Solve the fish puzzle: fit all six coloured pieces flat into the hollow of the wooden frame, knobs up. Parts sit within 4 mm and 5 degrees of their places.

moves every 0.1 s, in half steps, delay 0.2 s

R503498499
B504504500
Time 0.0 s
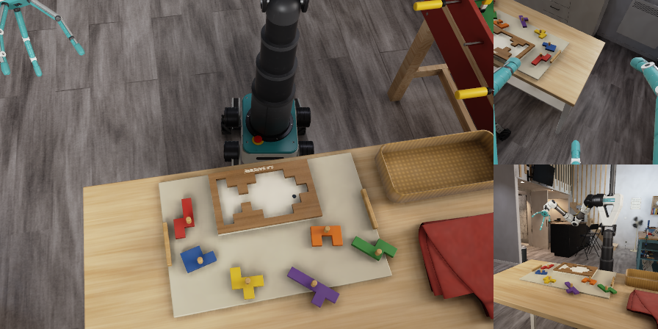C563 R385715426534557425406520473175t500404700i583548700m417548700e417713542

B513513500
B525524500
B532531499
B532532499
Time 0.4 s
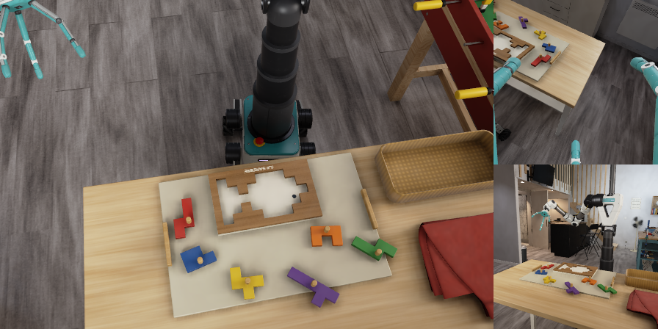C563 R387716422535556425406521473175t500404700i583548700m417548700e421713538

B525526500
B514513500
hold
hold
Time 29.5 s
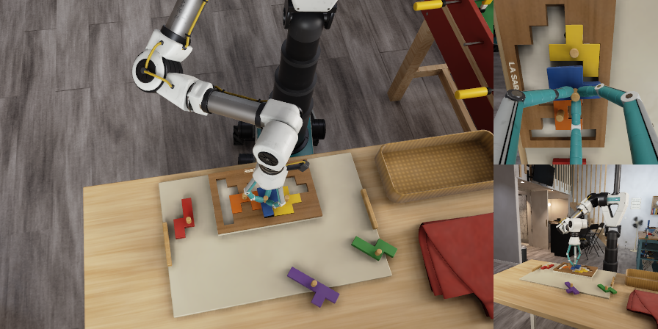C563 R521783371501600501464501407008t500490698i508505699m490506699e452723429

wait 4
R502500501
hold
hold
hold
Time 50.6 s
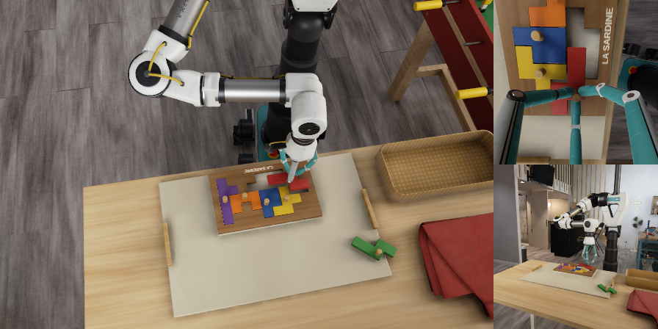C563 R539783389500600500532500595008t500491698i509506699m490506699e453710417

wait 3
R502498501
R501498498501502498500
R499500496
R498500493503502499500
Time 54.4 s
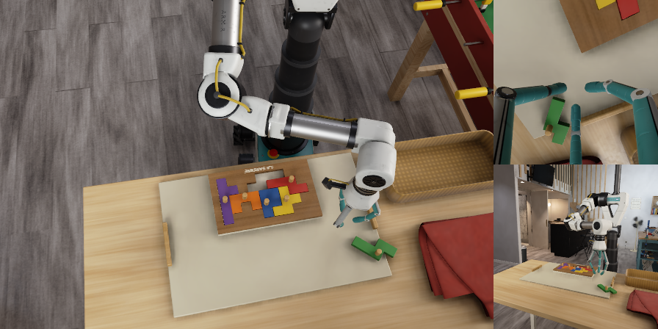C563 R579781352502600499574499568032t500478699i520511699m481511699e503708401

R575514437494526498500
R543510462494516498500
R521506482
hold
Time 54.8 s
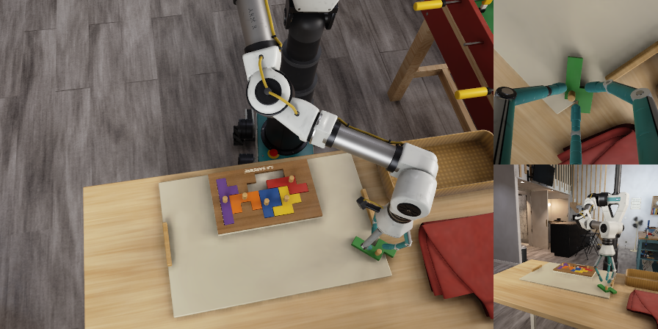C563 R594783338502600497585499553032t500478699i520511699m481511699e524702401

hold
hold
hold
hold
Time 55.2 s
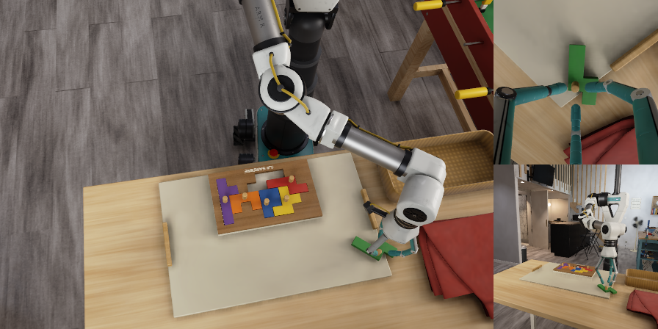C563 R596784337503600496586499551032t500478699i520511699m481511699e525702401

hold
R499498502
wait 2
R497508501t500503500i497498500m503498500
R497518501t500504499i494497498m506496498
R497528503t500500501i499499500m501499500
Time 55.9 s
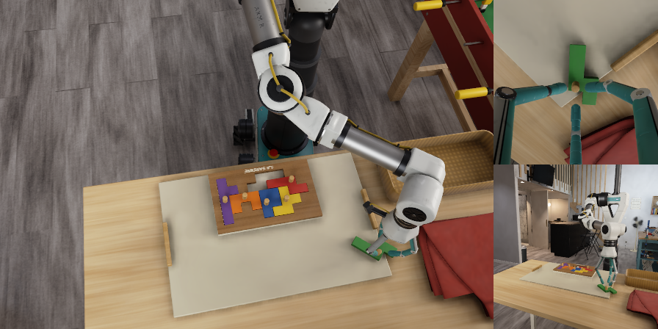C563 R596784336503600496586500551031t500479699i519511699m481511699e525702401

R499532502t500501500i498499500m502499500
R499530502t500508498i490494497m510494497
R501524503t500502500i499499500m501499500
Rt500507499i492495498m508495498
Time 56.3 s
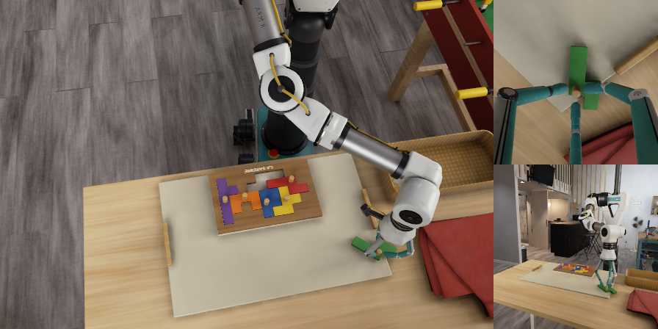C563 R595789336503600496586500551019t500483698i513508698m487508698e526704402

R501508503t500496502i506504503m494504503
Ri505503502m495503502
R501500503t500495501i506504502m493504502
Ri502501500m498501500
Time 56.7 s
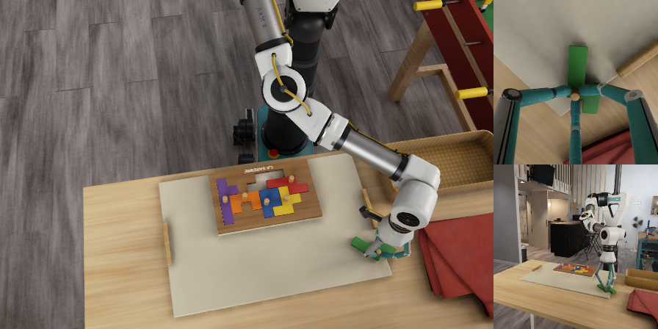C563 R595791336503600496586500551021t500483699i515508699m485508700e527704403

hold
Rt500503500i497498500m503498500
Rt500505500i495498500m505498500
Rt500505500i495498500m505498500
Rt500505500i495497500m505497500
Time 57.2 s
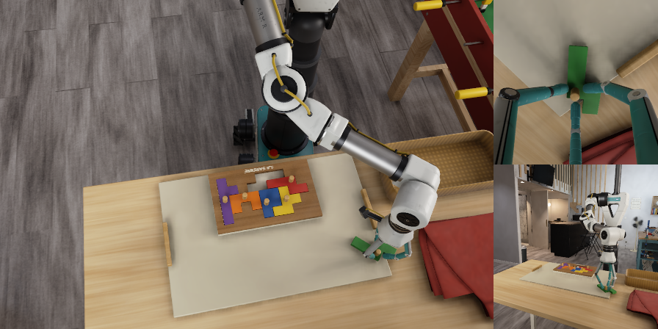C563 R595791336503600496586500551022t500483699i515509700m485508700e527704403

Rt500505500i496497500m505497500
Rt500505500i496497500m505497500
Rt500504499i495497498m505497498
Rt500510496i486492494m513492494
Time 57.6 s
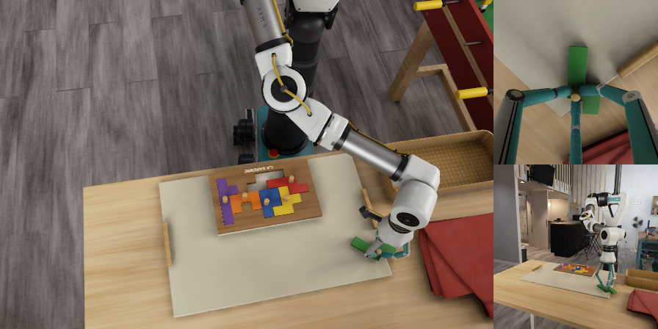C563 R595791336503600496586500551011t500488700i510506700m490506700e527704403

Rt500517492i478487489m522487489
Rt500519492i476486488m524486488
R501494503
R501484503
R501468503i477485488
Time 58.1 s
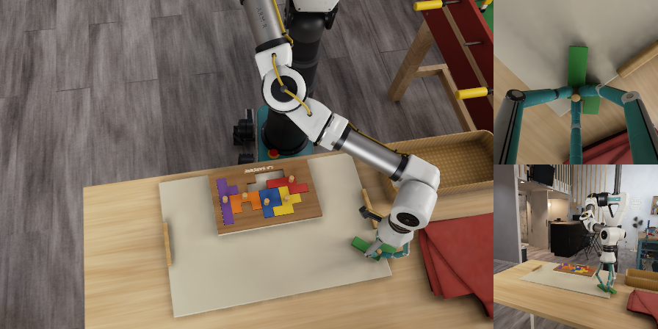C563 R595791336503600496586500551008t500490699i509506699m491505699e527704403

R501448503e486478485
R499432504
R493432508500506500500
R480442516500518500500
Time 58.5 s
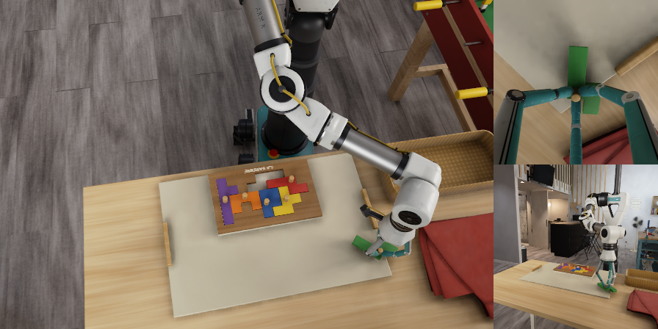C563 R595786336503600495586500551008t500490699i509506699m491505699e525702401

R454462535500542500500
R423478556502568501500
R392490579502594501500
R371494593500612500500
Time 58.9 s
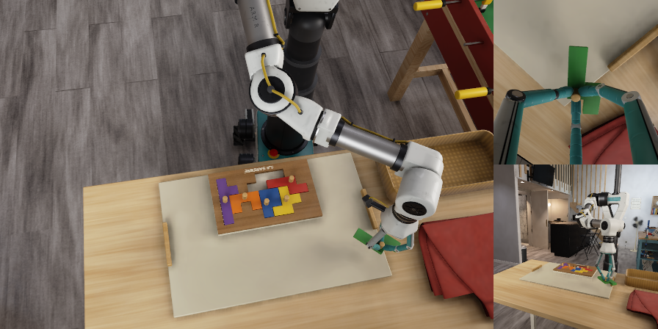C563 R591778339503600495592500540008t500490699i509506699m491505699e514704400

R357496601499624502500
R351498605499630502500e366584568
R350498605501634503500e355550558
R349498606502634501500e338506539
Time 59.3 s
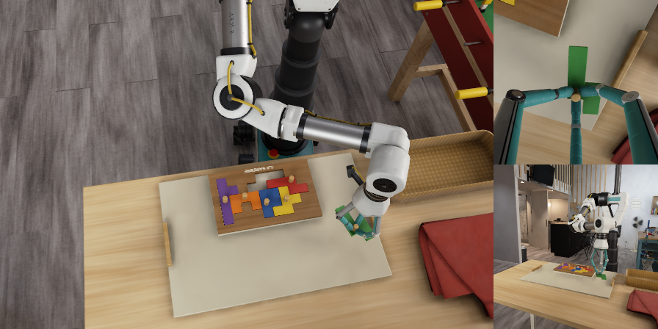C563 R572777353500600494599499484008t500490699i509506699m491505699e493718408

R350496605502634501500e324464526
R348498608502634501500e328454534
R350498609502634501500e336454547
R355500608504632501500e351474571
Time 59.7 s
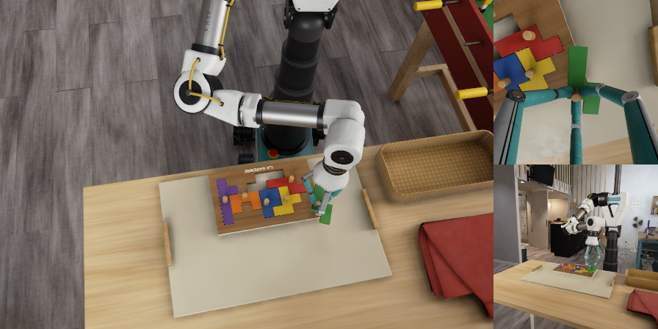C563 R549777368496600495565498424008t500490699i509506699m491505699e467718414

R366498600502622501500e371488585
R384500585502606501500
R415510562502578501500
R446524539502550501500
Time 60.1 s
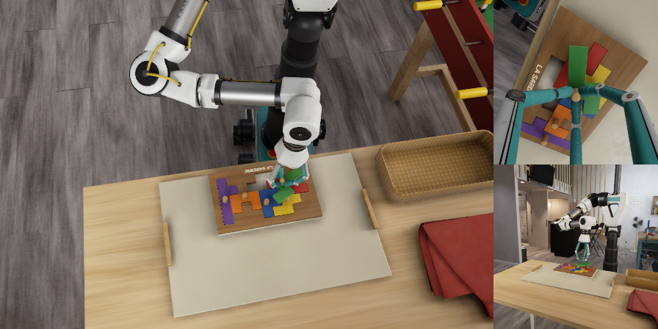C563 R526777385495600499502499400008t500490699i509506699m491505699e446715426

R474532521
R490532509
R498522506
hold
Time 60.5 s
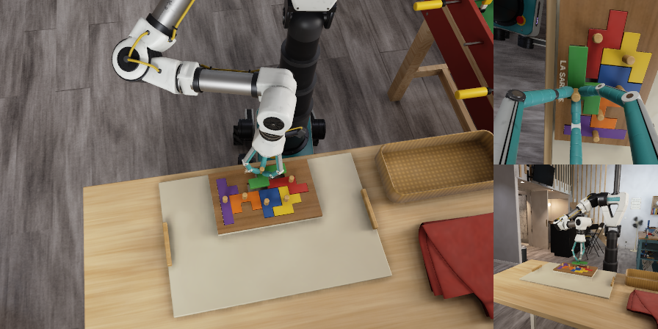C563 R517781391495600501474499403008t500490699i509506699m491505699e441716433

hold
hold
Rt500517493m523485488
hold
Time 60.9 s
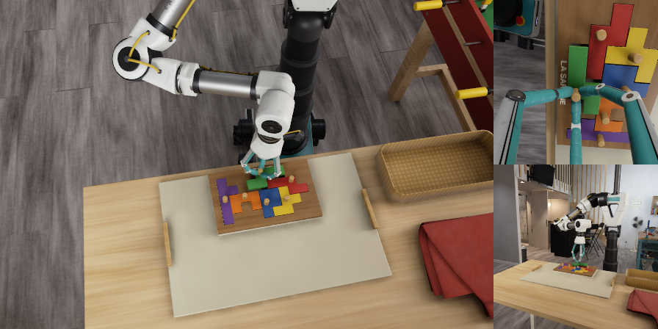C563 R517783391494600501474499404008t500490699i509506699m491505699e441717434

hold
hold
R502498501
R504498501
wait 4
R502498501498502499500
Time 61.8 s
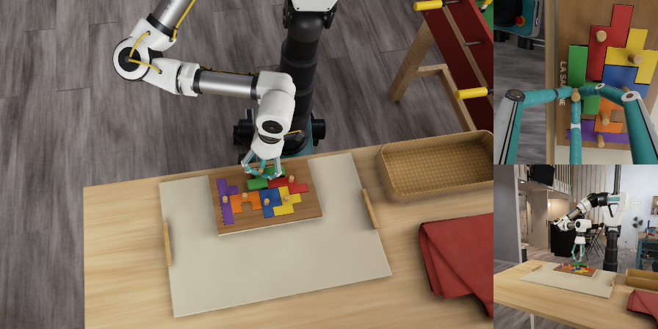C563 R517783391494600501474499403008t500489698i509505699m491505699e441717433

R504500501496502499500
R504504501
R504508501
R502510501
R502512501
R501512503
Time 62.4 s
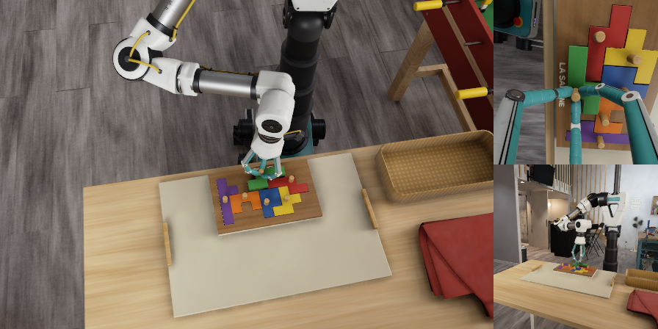C563 R518784391495600500473498404008t500489698i509505699m491505699e441717434

R501512503
R501514503
R502514501
R501512503
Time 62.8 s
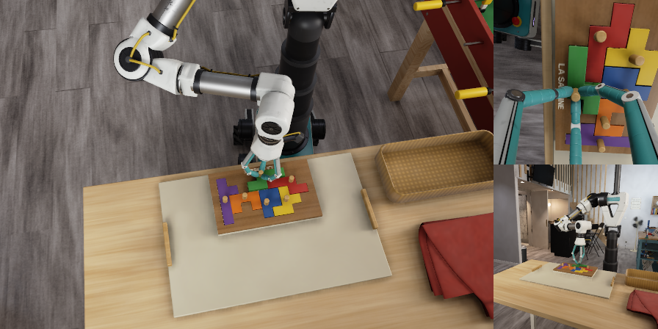C563 R517786391495600500473498404008t500489698i509505699m491505699e441718435

R501508503t500517494i478485489
hold
hold
R501498503t500515495i481487491m520488491
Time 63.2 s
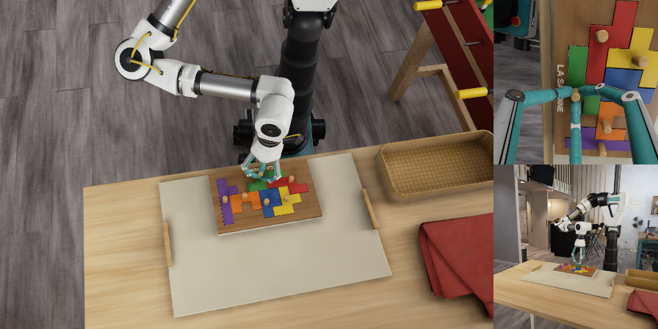C563 R517788391495600499473498404008t500489699i509505699m491505699e441719435

R501496503t500506498i492494497m508495497
R501494503t500499500i501500500m499500500
R501490503t500499500i501501500m499501500
R501480503t500499500i501501500m499501500
R502470501t500498500i501501500m499501500
R502460501498500499500t500496500i504502500m496502500
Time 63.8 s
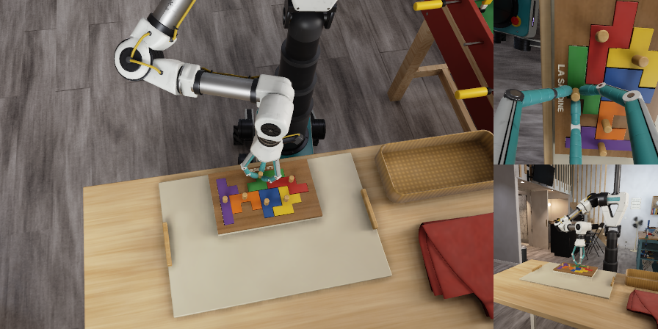C563 R517787391495600500473498404013t500487699i511507700m489506700e441718435

R502454501496500499500t500490500i509505500m491505500
R499448497491500495500t500485500i513507500m486508500
R494446494484500490500t500482500i515509500m484509500
R490444486474500483500t500483501i515509500m485509500
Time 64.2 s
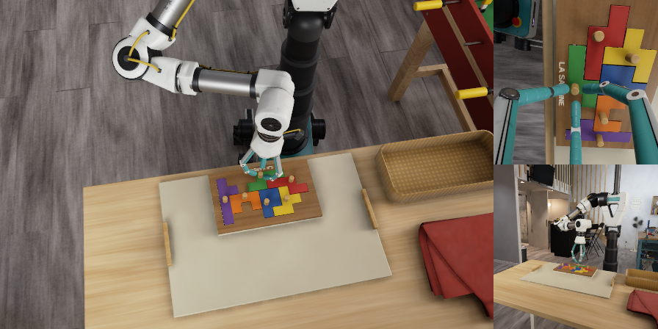C563 R517781391496600498473497404033t500476699i519511700m481511700e440717435

R483446481467500478500t500490501i510506500e429460554
R483446477460500474500t500496500
R479446474457500472500
R480446472454498469500
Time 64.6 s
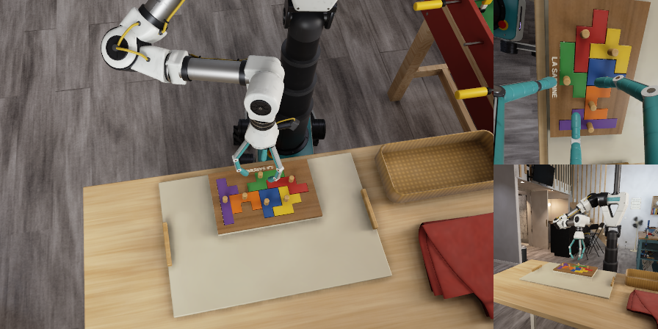C563 R516773387506598483472485405066t500460700i534520700m466520700e431712441

R479446474454498469500
R479446474452498468500
R482448473453498471500
R484450473455498472500
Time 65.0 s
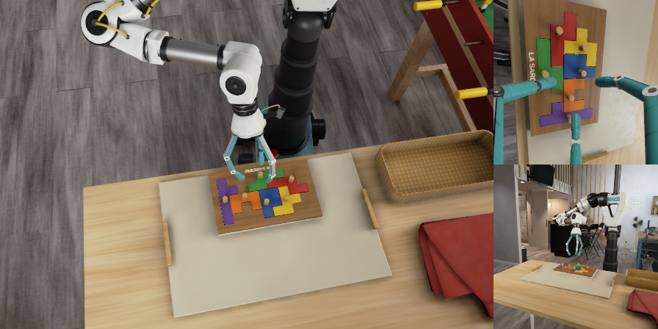C563 R513765381521589460468467411066t500460699i534520700m466520700e420705455

R485456476458498475500
R489464483467498480500
R493474489475498485500
R498484495
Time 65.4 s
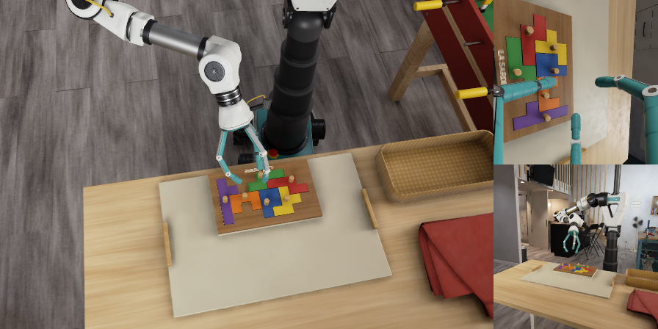C563 R511757376532575442463453420066t500460699i534520700m466520700e412697467

hold
hold
R502496501
hold
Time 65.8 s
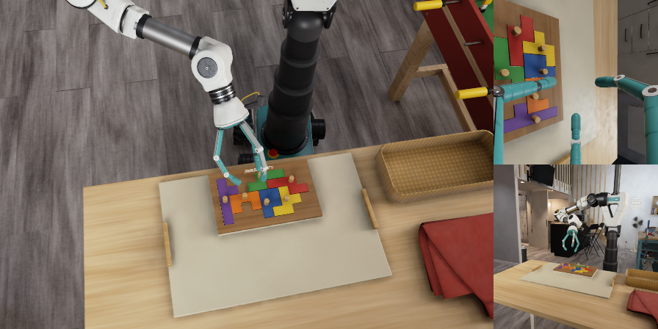C563 R511755374535570438462450422066t500460699i534520700m466520700e411694470

hold
hold
hold
hold
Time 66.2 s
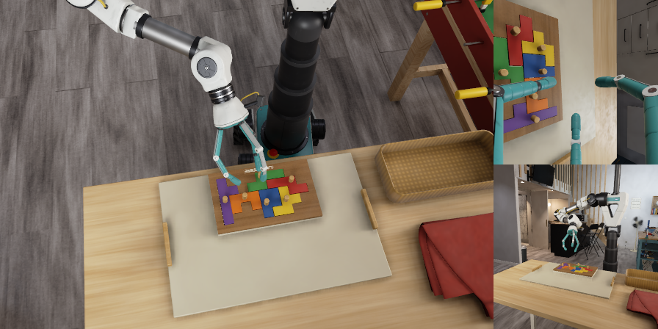C563 R510755374535570437462450422066t500460699i534520700m466520700e411694470

hold
hold
hold
hold
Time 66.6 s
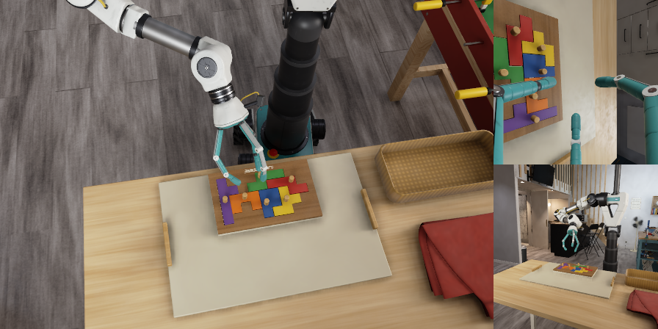C563 R510755374535570437462450422066t500460699i534520700m466520700e411694470

done
